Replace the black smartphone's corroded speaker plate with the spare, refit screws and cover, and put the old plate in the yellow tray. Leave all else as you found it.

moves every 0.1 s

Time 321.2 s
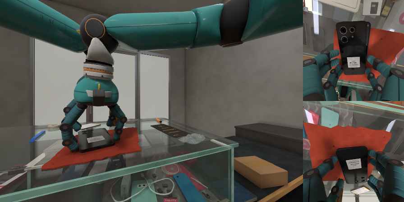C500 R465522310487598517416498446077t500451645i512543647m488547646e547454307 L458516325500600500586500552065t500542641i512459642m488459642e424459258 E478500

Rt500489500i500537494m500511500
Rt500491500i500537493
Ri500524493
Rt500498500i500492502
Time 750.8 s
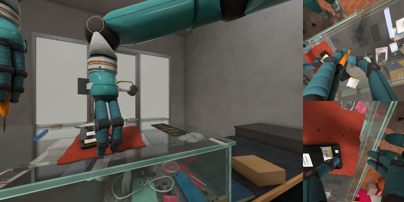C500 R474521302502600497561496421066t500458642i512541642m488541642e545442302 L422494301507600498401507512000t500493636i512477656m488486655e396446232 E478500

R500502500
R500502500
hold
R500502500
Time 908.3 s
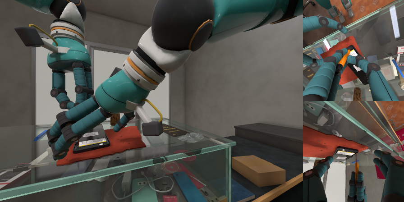C500 R471516298436569532455500411100t500441645i512558647m488558647e573442303 L457503305507600498401508512000t500493636i512477656m488486655e410446245 E478500

L500502500
L500501500
L500501500
L500501500
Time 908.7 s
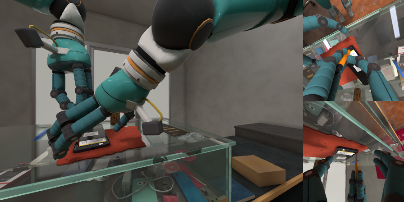C500 R471515298436569533455500411100t500441645i512558647m488558647e573442303 L457503305507600498401508512000t500492636i512477656m488486655e410446245 E478500

L500501500
hold
hold
hold
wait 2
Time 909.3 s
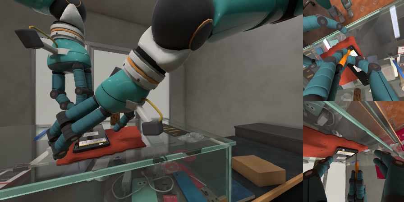C500 R471516298436569533455500411100t500441645i512558647m488558647e573442303 L457504305507600498401508512000t500493636i512477656m488486655e409446245 E478500

L501501503500520500500
L502501506500541500500
L504501506499549500500
L504502505499549500500
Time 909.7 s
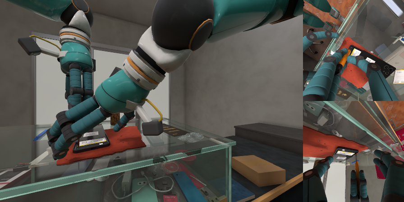C500 R471516298436569533455500411100t500441645i512558647m488558647e573442303 L458504307505600494424508564000t500493636i512477656m488487655e412449248 E478500

L505502504500549500500
L506502503500548499500
L506502503500548499500
L506502502500549500500
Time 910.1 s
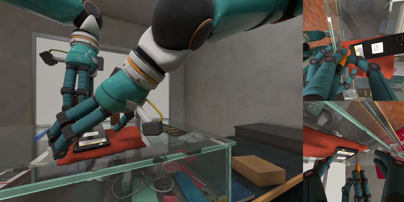C500 R471516298436569533455500411100t500441645i512558647m488558647e573442303 L460504308500600492486508599000t500492636i512477656m488487655e416452252 E478500

L507502500500549500500
L507502499500549500500
L506502497500549500500
L506502496500549499500
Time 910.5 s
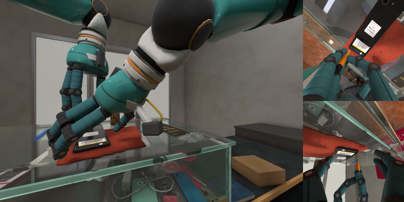C500 R471516298436569532455500411100t500441645i512558647m488558647e573442303 L463504308494600494555508583000t500492636i512477656m488487655e419454254 E478500

L505502496500549499500
L504502495500550500500e496500498
L502502494500548500500
L502501493500549499500
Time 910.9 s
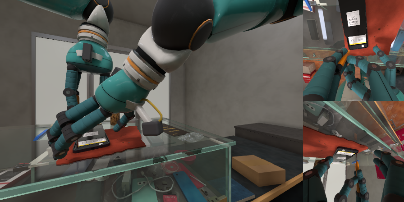C500 R471516298436569532455500411100t500441645i512558647m488558647e573442303 L465504306492600500597508524000t500493636i512477656m488487655e417454253 E478500

L500501493499549499500
L499501493499549500500
L498501493500548500500
L497501494500548499500
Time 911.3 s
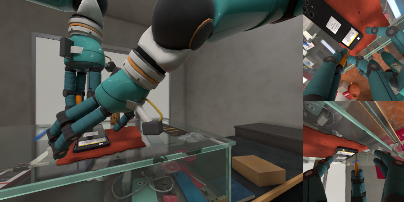C500 R471515298436569533455500411100t500441645i512558647m488558647e573442303 L464504303494600505588508452000t500493636i512477656m488487655e413456251 E478500

L496501495499549499500
L495500496499548500500m500501500
L494500496500549500500
L494500497500548500500
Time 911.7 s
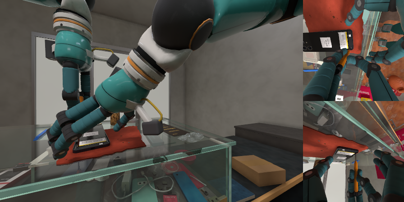C500 R471515298436569533455500411100t500441645i512558647m488558647e573442303 L462504301499600508533508406000t500492636i512477656m488487655e408460249 E478500

L494500499499549499500
L493500500499549500500e493504496
L494500501499549500500e495504496
L494500502500546500500e497505498
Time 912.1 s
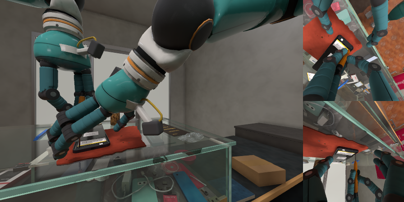C500 R471515298436569533455500411100t500441645i512558647m488558647e573442303 L460504301504600506462507408000t500492636i512477656m488487655e404462247 E478500

L496500502500528500500
L499501500500510500500
hold
L500500500
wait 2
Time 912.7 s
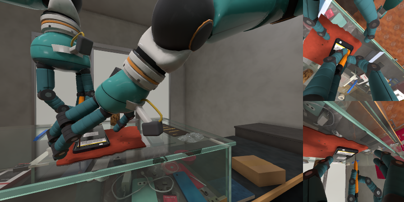C500 R471516298436569533455500411100t500441645i512558647m488558647e573442303 L459505301505600506447508415000t500493636i512477656m488487655e404463247 E478500

L500497500
L501495500500496500500
L504496499500476500500
L507499498500455500500
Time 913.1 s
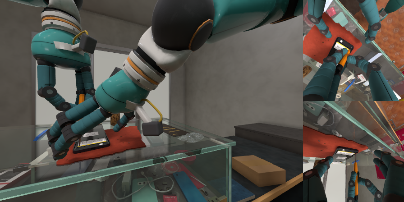C500 R471516298436569533455500411100t500441645i512558647m488558647e573442303 L460503301504600506461508408000t500493636i512477656m488487655e405462247 E478500

L509499498500445500500
L509500500500443500500
L509500502500443500500
L508500504501442501500
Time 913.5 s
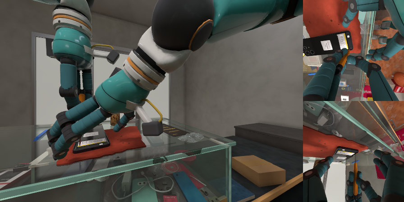C500 R471516298436569533455500411100t500441645i512558647m488558647e573442303 L463503301499600507542507410000t500492636i512477656m488487655e408459249 E478500

L506499506501443501500
L505499507500443500500
L504499508500444500500
L502500509501443501500e513491505
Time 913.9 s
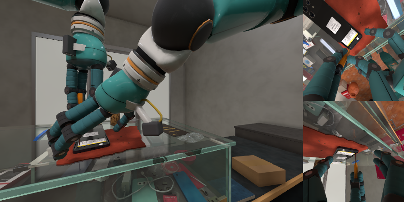C500 R471516298436569533455500411100t500441645i512558647m488558647e573442303 L465503304493600503596507472000t500493636i512477656m488487655e415456252 E478500

L500500509501443501500
L498500508501442500500
L496499507501444500500
L495499507501444500500
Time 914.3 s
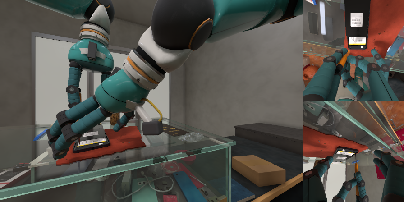C500 R471515298436569533455500411100t500441645i512558647m488558647e573442303 L465503307493600497583507555000t500493636i512477656m488487655e419453254 E478500

L493500506500443501500
L492500504500443501500
L492500502501444500500
L491499501501443500500
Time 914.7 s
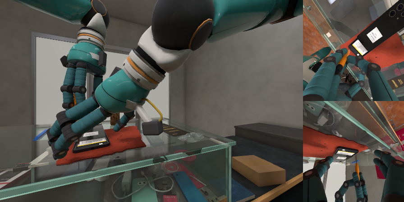C500 R471515298436569533455500411100t500441645i512558647m488558647e573442303 L462503309498600493514507599000t500493636i512477656m488487655e419452253 E478500

L490499498500443500500
L491500496500443501500
L492500495500443501500e489490489
L494500494500444500500
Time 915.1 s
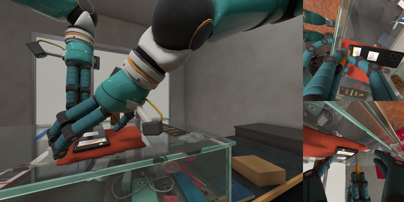C500 R471516298436569532455500411100t500441645i512558647m488558647e573442303 L458503308504600493433507574000t500492636i512477656m488487655e414449249 E478500

L496499492500444500500
L497501492500447500500
L498501495500466500500
L499501498
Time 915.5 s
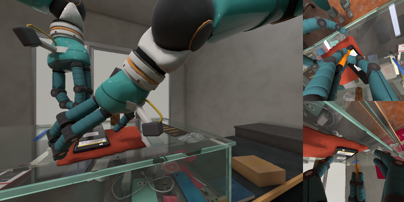C500 R471516298436569532455500411100t500441645i512558647m488558647e573442303 L456503305507600498401508513000t500493636i512477656m488487655e410446245 E478500

hold
hold
hold
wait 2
L500502500
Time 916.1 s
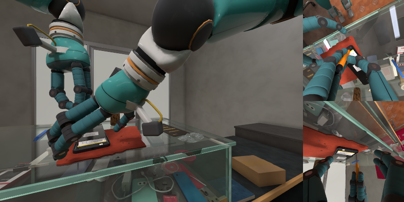C500 R471516298436569533455500411100t500441645i512558647m488558647e573442303 L456503305507600497401508512000t500493636i512477656m488487655e410446245 E478500

L500503501
L500503501
hold
L500502500
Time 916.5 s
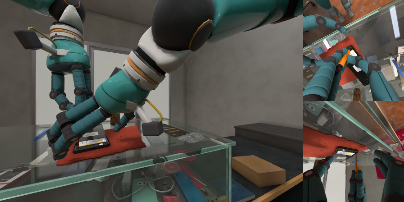C500 R471516298436569533455500411100t500441645i512558647m488558647e573442303 L456504305507600497401508512000t500492636i512477656m488487655e410446245 E478500

L500502500
L500502500
L500502500
hold
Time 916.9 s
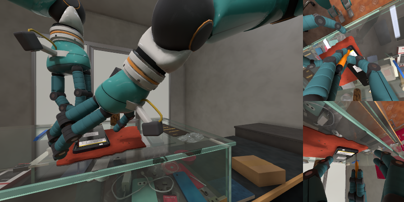C500 R471516298436569533455500411100t500441645i512558647m488558647e573442303 L456505305508600498401508512000t500493636i512477656m488487655e409447245 E478500

hold
hold
L501502503500519500500
L502502506500538500500
L503502507500544500500
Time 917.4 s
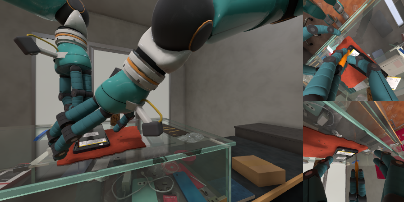C500 R471516298436569532455500411100t500441645i512558647m488558647e573442303 L457505307506600495412508546000t500492636i512476656m488487655e411448247 E478500

L503502506500545500500
L504502505500546500500
L506502505500546500500
L506501504500546500500
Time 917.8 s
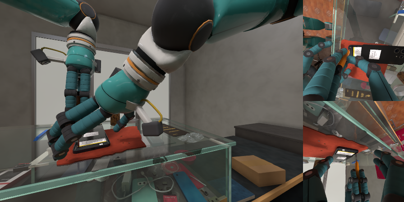C500 R471516298436569533455500411100t500441645i512558647m488558647e573442303 L459505309502600492461508592000t500492636i512476656m488487655e415452251 E478500

L507501502500546500500
L507501501500545500500
L506501500500543500500
L504501500500528500500
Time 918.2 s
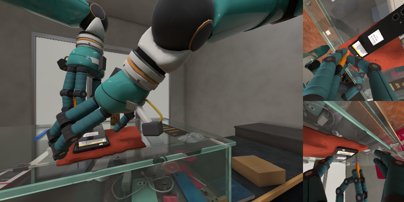C500 R471516298436569533455500411100t500441645i512558647m488558647e573442303 L462505309497600493522508597000t500492636i512476656m488488655e419453254 E478500

hold
L500501500
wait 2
Rt500509500i500492500m500493500 L500499500
Rt500513500i500489500m500489500 L500498500
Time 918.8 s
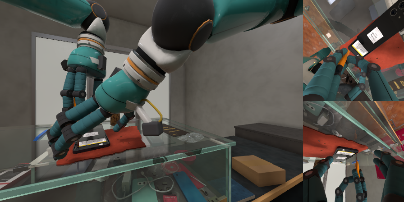C500 R471516298436569533455500411096t500443645i512556647m488556647e573442303 L462505309496600493525508596000t500493637i512477656m488488655e419453254 E478500

R500498500i500489500m500489500 L500495500
R502496501498501500500t500506500i500488494m500489496 L498492501500499499500
R516495506490508501500t500503500i500488490m500489491 L490488506500495492500
R530495513482516501500t500504497i500487485m500487484 L482485512501489486500
